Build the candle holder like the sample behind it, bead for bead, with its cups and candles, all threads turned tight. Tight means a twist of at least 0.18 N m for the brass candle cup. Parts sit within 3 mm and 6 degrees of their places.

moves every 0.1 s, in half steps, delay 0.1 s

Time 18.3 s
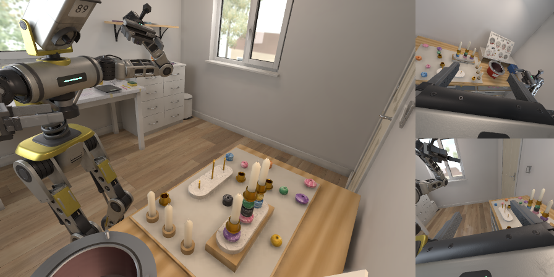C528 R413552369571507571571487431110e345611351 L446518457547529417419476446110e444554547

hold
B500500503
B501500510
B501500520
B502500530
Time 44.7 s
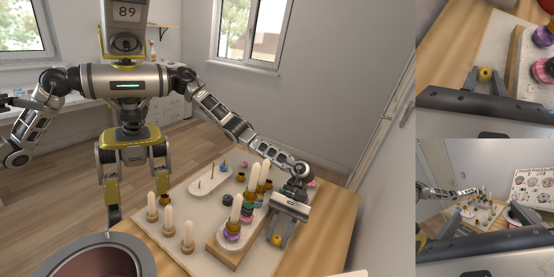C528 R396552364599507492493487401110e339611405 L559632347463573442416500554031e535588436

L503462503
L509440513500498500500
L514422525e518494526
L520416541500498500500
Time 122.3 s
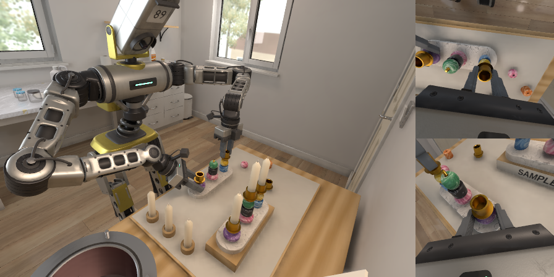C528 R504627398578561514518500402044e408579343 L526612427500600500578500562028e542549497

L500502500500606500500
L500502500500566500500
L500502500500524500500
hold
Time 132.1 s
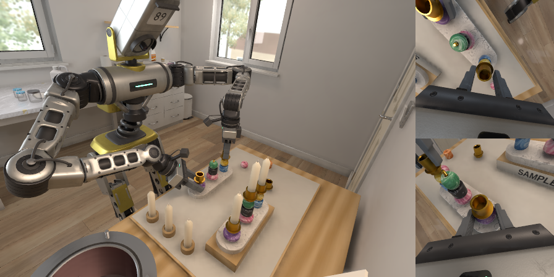C528 R504627398578561514518500402044e408580343 L526612427500600500495500600039e542548497

L500500500500388500500e500494500
L500500500500388500500
L501500498500388500500
L501502498500388500500
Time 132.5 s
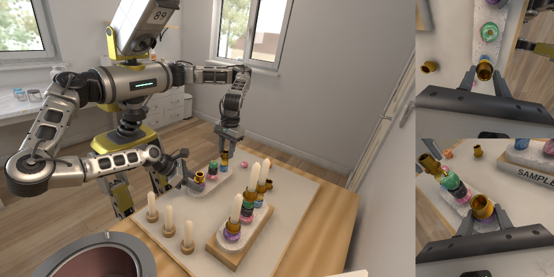C528 R504627398578561514518500402044e408579343 L526612427500600500423500564039e542548497

L500500500500388500500
L500500500500388500500e500496500
L502500501500388500500
L500500500500388500500
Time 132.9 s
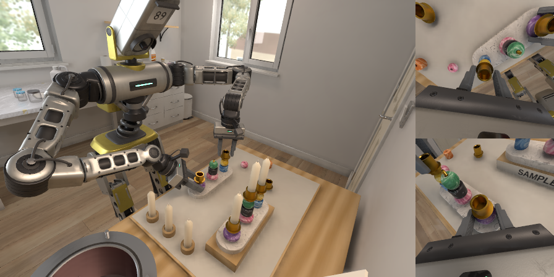C528 R504627398578561514518500402044e408579343 L526612427500600500401500487039e542548497

L500500500500388500500
L500500500500388500500e500498500
L502500501500388500500
L500500500500388500500
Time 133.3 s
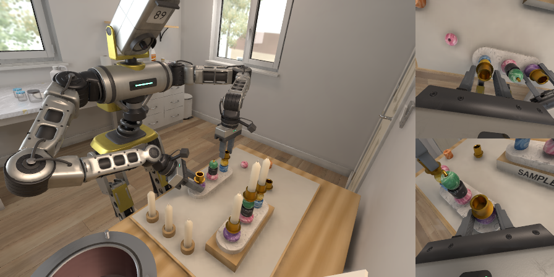C528 R504627398578561514518500402044e408579343 L526612427500600500443500418039e542548497

L500502500500388500500e499496496
L500502500500388500500
L500500500500388500500
L500500500500388500500
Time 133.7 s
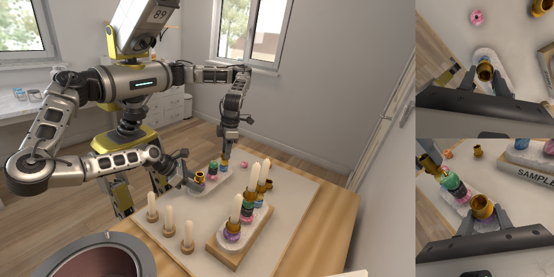C528 R504627398578561514518500402044e408579343 L526612427500600500522500402039e542547497

L500500500500388500500e499492498
L500500500500412500500
L501498498500456500500
hold
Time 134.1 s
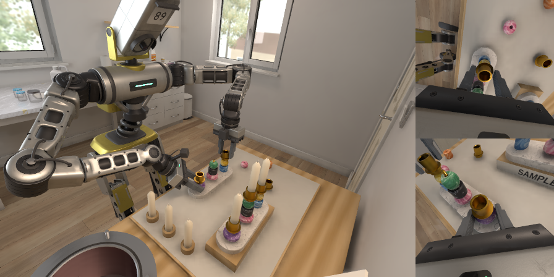C528 R504627398578561514518500402044e408580343 L526612427500600500583500444039e542547497

hold
L500500500500502500461
hold
hold
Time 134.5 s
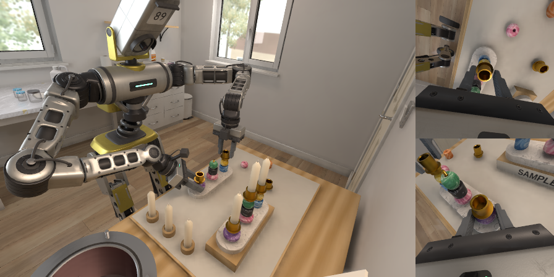C528 R504627398578561514518500402044e408580343 L526612427500600500586500449031e542547497

hold
L500502500500524500500
L500502500500568500500
L500502500500600500500
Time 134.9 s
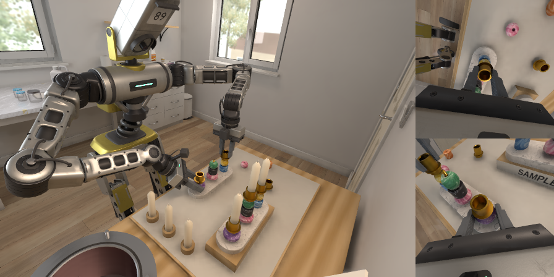C528 R504627398578561514518500402044e408580343 L526612427500600500582500443028e542547497

L500500500500610500500
L500500500500612500500
L500500500500612500500
L500500500500612500500e500496500
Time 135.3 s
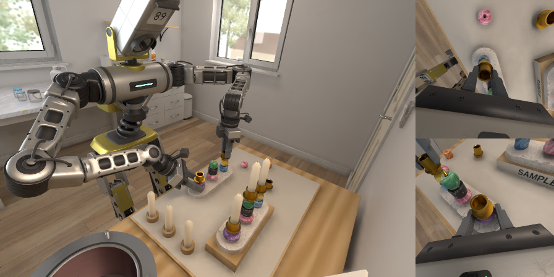C528 R504627398578561514518500402044e408580343 L526612427500600500519500402028e542548497

L500500500500612500500
L500500500500614500500
L500500500500614500500
L500500500500612500500
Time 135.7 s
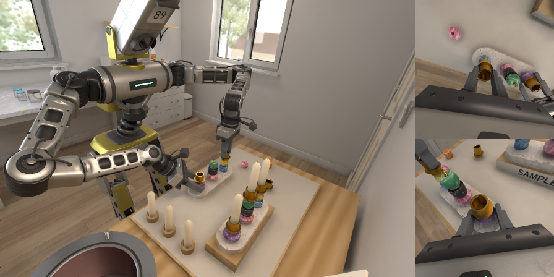C528 R504627398578561514518500402044e408579343 L526612427500600500440500420028e542548497

L500500500500612500500e499496496
L500500500500612500500
L500500500500612500500
L500500500500612500500
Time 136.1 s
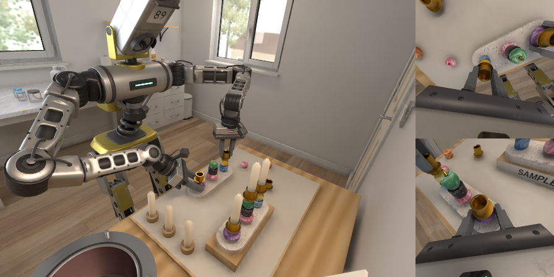C528 R504627398578561514518500402044e408579343 L526612427500600500401500490028e542548497

L500500500500612500500
L500500500500612500500
L500500500500612500500e500498500
L500500500500612500500
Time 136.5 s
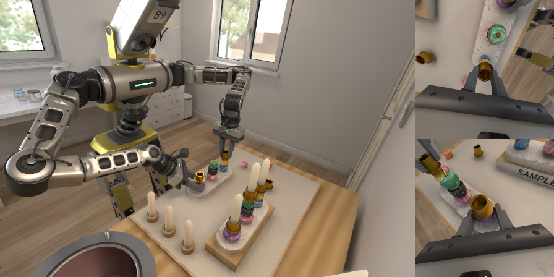C528 R504627398578561514518500402044e408579343 L526612427500600500425500566028e542549497

L500500500500612500500
L500500500500612500500
L500500500500612500500e500498500
L500500500500612500500
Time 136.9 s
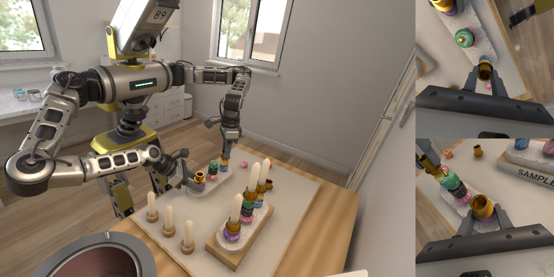C528 R504627398578561514518500402044e408579343 L526612427500600500498500600028e542549497

L500500500500614500500
L500500500500614500500
L500500500500612500500e500498500
L500500500500612500500
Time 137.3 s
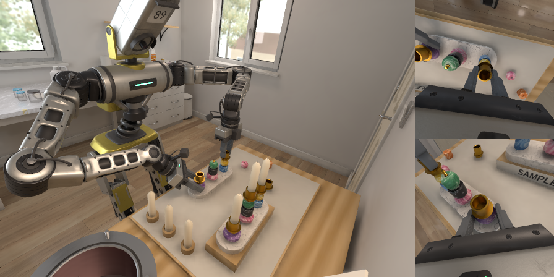C528 R504627398578561514518500402044e408579343 L526612427500600500573500569028e542549497

L500500500500612500500
L500500500500588500500
L500500500500544500500
hold
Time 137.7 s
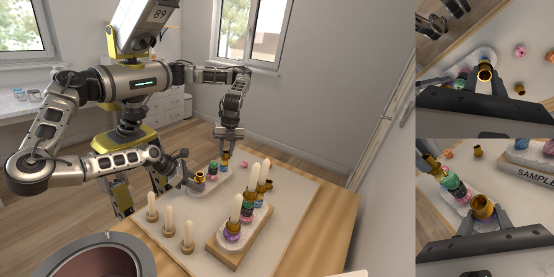C528 R504627398578561514518500402044e408579344 L526612427500600500600500500028e542549497

hold
hold
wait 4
L500502500500500500511
hold
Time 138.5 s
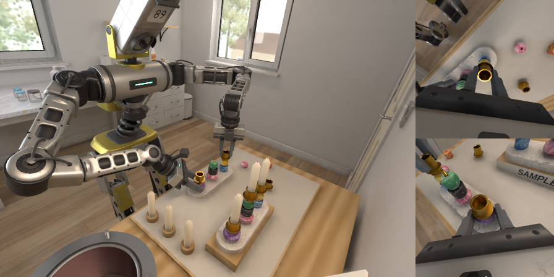C528 R504627398578561514518500402044e408579344 L526612427500600500600500495028e542549497

hold
hold
L500500500500474500500
L500500500499430502500e499492502
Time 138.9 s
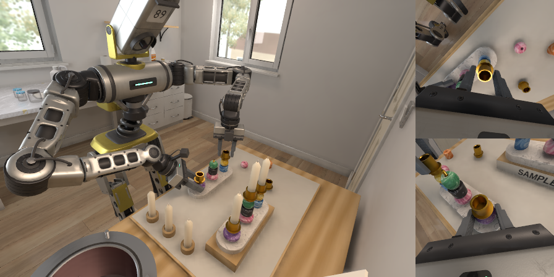C528 R504627398578561514518500402044e408579344 L526612427500600500600500497039e542549497

L500500500499400502500
L502498499500390500500
L502500501500386500500
L500500500500386500500
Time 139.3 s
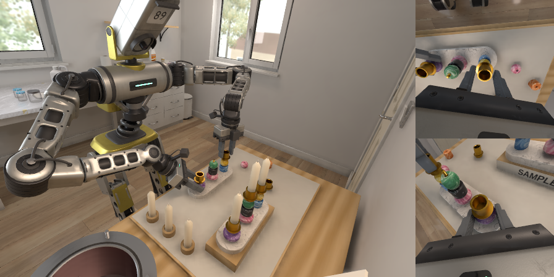C528 R504627398578561514518500402044e408579343 L527612427500600500577500564039e542549497

L500500500500388500500
L500500500500388500500e499494496
L500500500500386500500
L501500498500386500500
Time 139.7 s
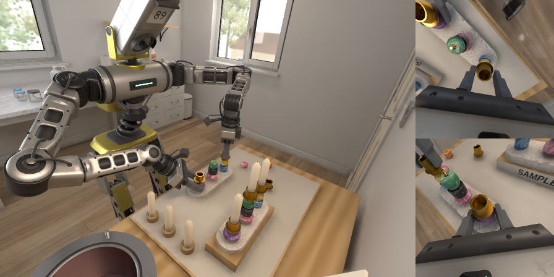C528 R504627398578561514518500402044e408579343 L527612427500600500504500600039e542549497

L500502500500388500500
L500500500500388500500
L500500500500386500500e500498500
L500500500500386500500
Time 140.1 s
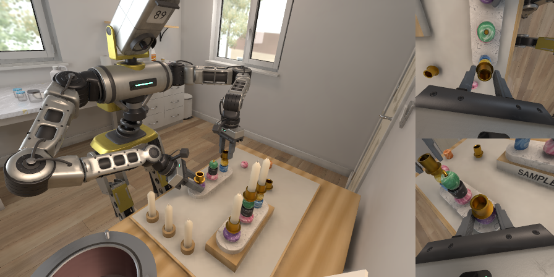C528 R504627398578561514518500402044e408579343 L526612427500600500429500570039e542549497

L500500500500388500500
L500500500500388500500e500498500
L501500498500386500500
L501500498500386500500
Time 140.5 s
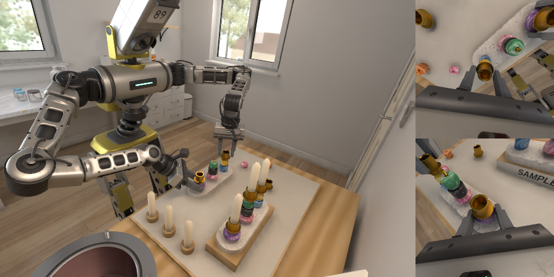C528 R504627398578561514518500402044e408579343 L526612427500600500400500495039e542549497

L500502500500388500500e499494502
L500500500500388500500
L500498500500388500500
L500498500500386500500
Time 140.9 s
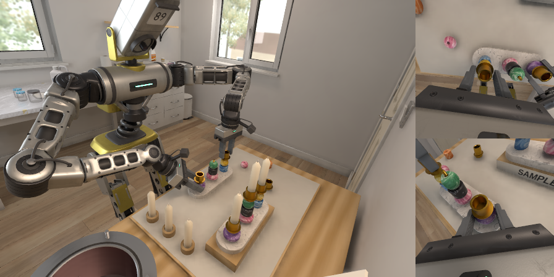C528 R504627398578561514518500402044e408580343 L526612427500600500437500422039e542548497

L500502500500386500500
L500502500500388500500
L500500500500388500500e500494500
L500500500500386500500
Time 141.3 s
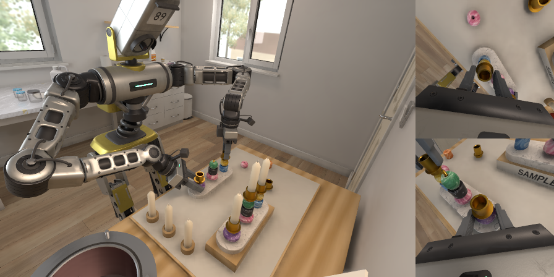C528 R504627398578561514518500402044e408580343 L526612427500600500515500401039e542548497

L500500500500412500500
L500502500502456501500
hold
hold
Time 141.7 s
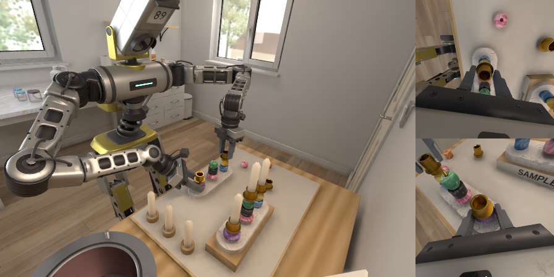C528 R504627398578561514518500402044e408579343 L526612427500600500562500421039e542548497

L500500500500502500461
hold
hold
hold
L500500500500522500500
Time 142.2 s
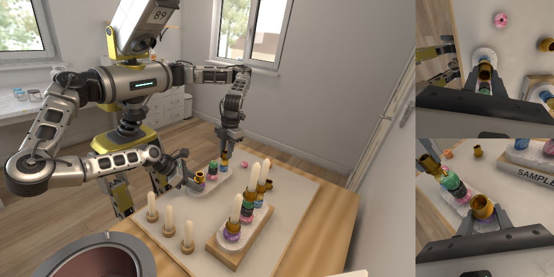C528 R504627398578561514518500402044e408579343 L526612427500600500561500421028e542548497

L500500500500562500500
L500500500500592500500
L500500500500602500500
L500500500500604500500e500498500
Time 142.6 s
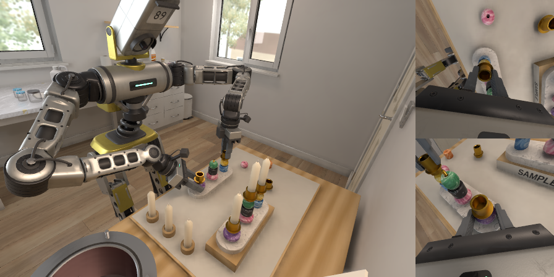C528 R504627398578561514518500402044e408579343 L526612427500600500526500404028e542548497

L500500500500604500500
L500500500500604500500
L500500500500602500500
L500500500500602500500e499494502
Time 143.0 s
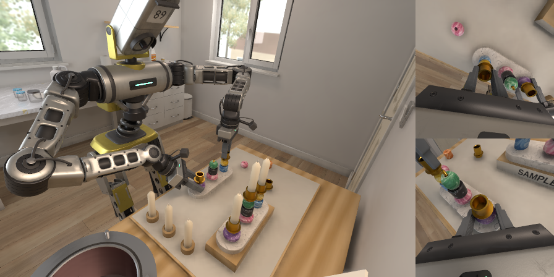C528 R504627398578561514518500402044e408579343 L526612427500600500452500412028e542548497

L500500500500604500500
L500500500500604500500
L500498500500604500500
L500498500500604500500
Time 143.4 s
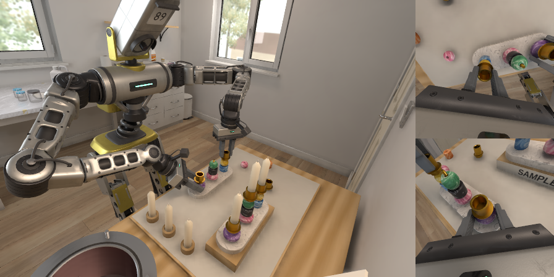C528 R504627398578561514518500402044e408580343 L526612427500600500405500469028e542548497

L500498500500602500500
L500498500500602500500e500496500
L500498500500604500500
L500498500500596500500
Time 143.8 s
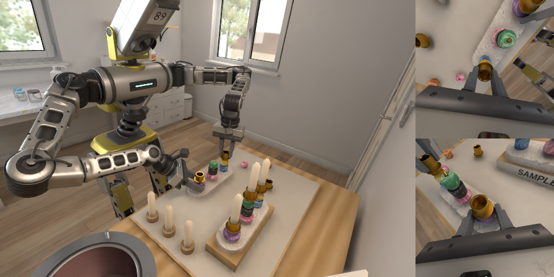C528 R504627398578561514518500402044e408580343 L526612427500600500410500543028e542549497

L500498500500578500500
L500498500500558500500
L500500500500538500500
L500500500500522500500
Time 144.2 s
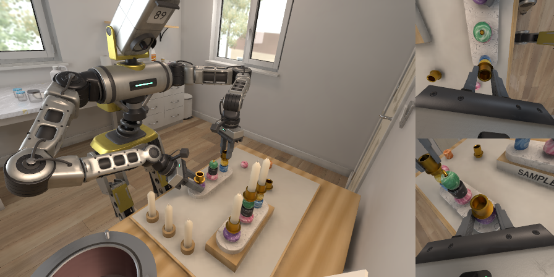C528 R504627398578561514518500402044e408579343 L526612427500600500447500585029e542549497

hold
hold
L500500500500502500515
hold
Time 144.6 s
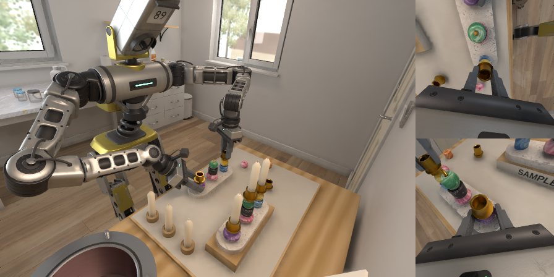C528 R504627398578561514518500402044e408579343 L526612427500600500455500589028e542549497

hold
hold
L500500500500492500500
L500500500500454500500
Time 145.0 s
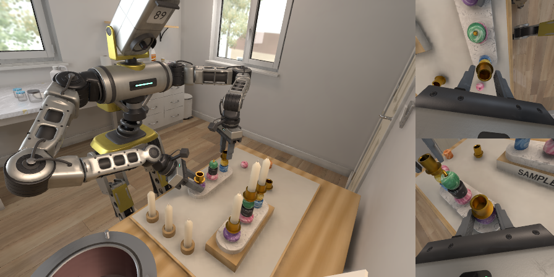C528 R504627398578561514518500402044e408579343 L526612427500600500456500590043e542549497

L500500500500412500500e499494496
L500500500500392500500
L501500498500388500500
L502502501500388500500
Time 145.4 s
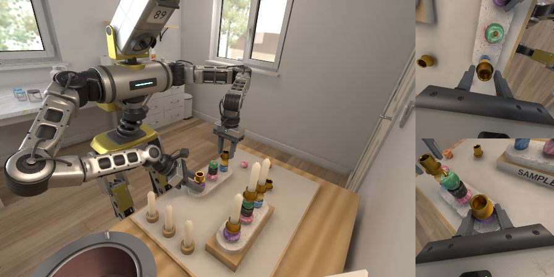C528 R504627398578561514518500402044e408579343 L526612427500600500416500555043e542548497

L500500500500386500500e500498500
L500500500500386500500
L500496500500394500500
L500482500500434500500
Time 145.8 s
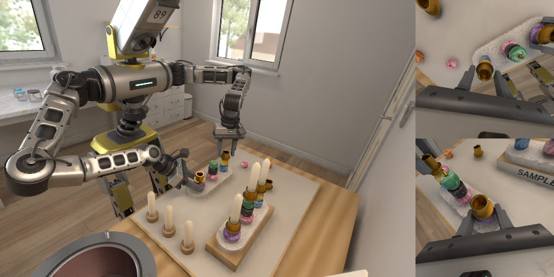C528 R504627398578561514518500402044e408579343 L526612427500600500403500475043e542548497

L502466499500476500500
L512464495500492500500
L524474490500492500500
L532490484500482500500e498486491
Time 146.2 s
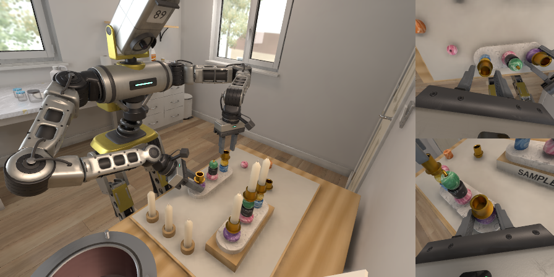C528 R504627398578561514518500402044e408579343 L527607427500600500416500446043e542546497

L536500483500470500500e499492489
L538506482500464500500
L540510482500462500500
L538514484500462500500
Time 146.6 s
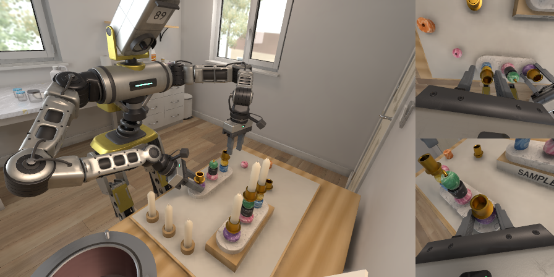C528 R504627398578561514518500402044e408579343 L535606423500600500428500431043e542545495

L538514484500464500500
L538514484500464500500
L536516483500464500500
L536516483500464500500
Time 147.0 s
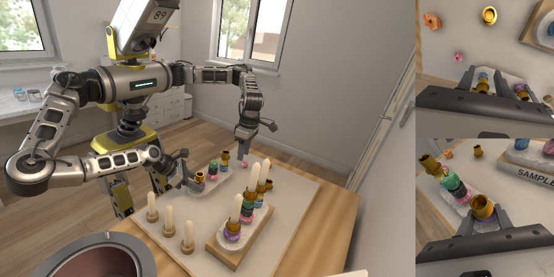C528 R504627398578561514518500402044e408579343 L543608419500600500449500414043e542547491

L538516484501462498500
L536516483501462498500
L536516483500464500500
L536516483498464499500
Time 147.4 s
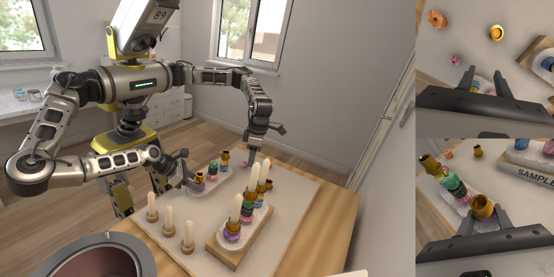C528 R504627398578561514518500402044e408579343 L551612416500600501475501403043e541549487

L536516483498464499500
L535518485500464500500
L535518485500464500500
L536516483501464498500
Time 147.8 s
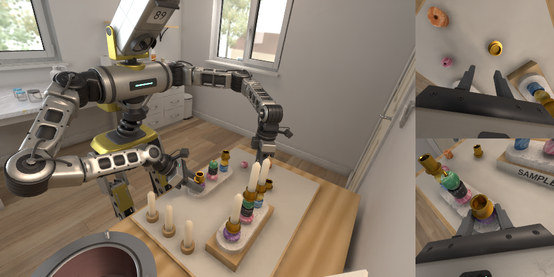C528 R504627398578561514518500402044e408579343 L558616412500600500502500400043e541551482

L536516483501464498500
L533516484500466500500
L529514487500470500500
L517508492
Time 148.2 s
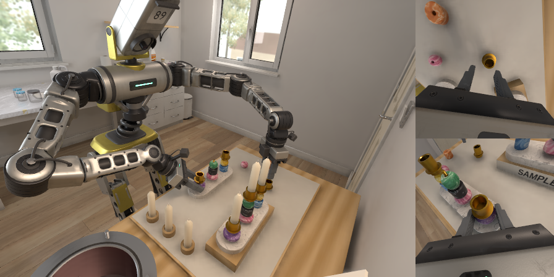C528 R504627398578561514518500402044e408579343 L566619409500600500529500404043e539554475

hold
L500500500498500499500
L500500500
hold
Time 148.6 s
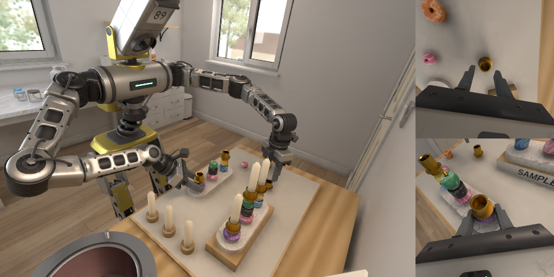C528 R504627398578561514518500402044e408579343 L568620408500600500535500406043e538555473

L500502500
L502514501
L502528499
L501538498502500501500
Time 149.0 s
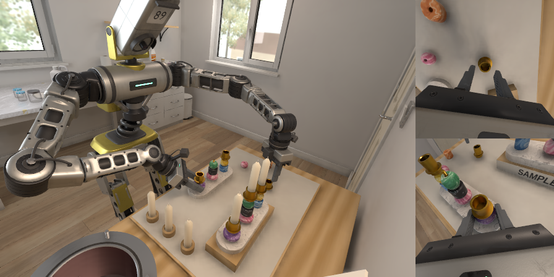C528 R504627398578561514518500402044e408579343 L568621408500600499535500406043e538555473

L501538498
L500532500
L500520500
L500510500
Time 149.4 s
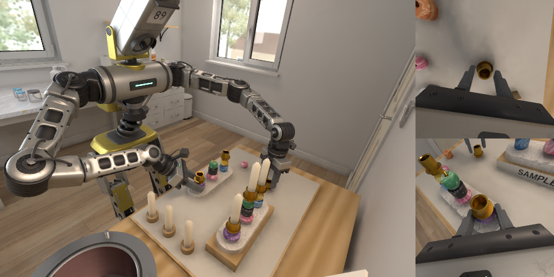C528 R504627398578561514518500402044e408579343 L568629408500600500535501406043e537559471

L500504500
hold
L500500500500500500460
L500500500500500500460
